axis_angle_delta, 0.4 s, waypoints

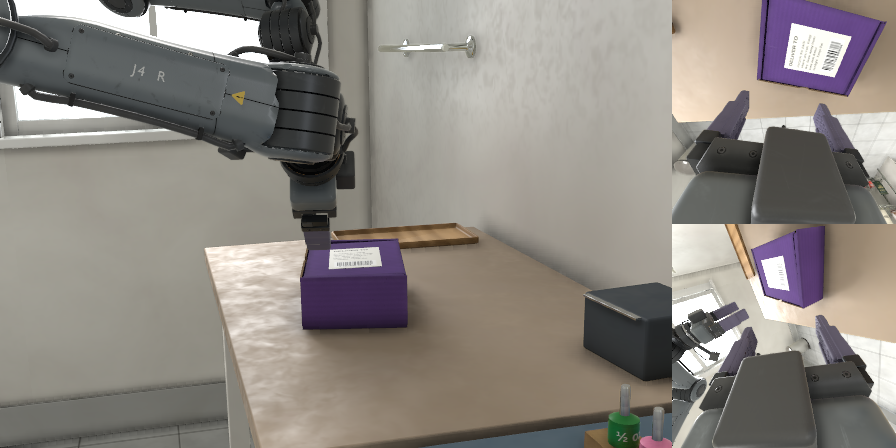R 360 -65 992, 29 77 -57, -20 -54 -82, 85. L 423 181 997, 9 -4 -100, -35 -93 0, 94. Base. Camera 54 -996 1182, 33 92 -21, 94 -34 -3

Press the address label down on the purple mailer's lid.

done
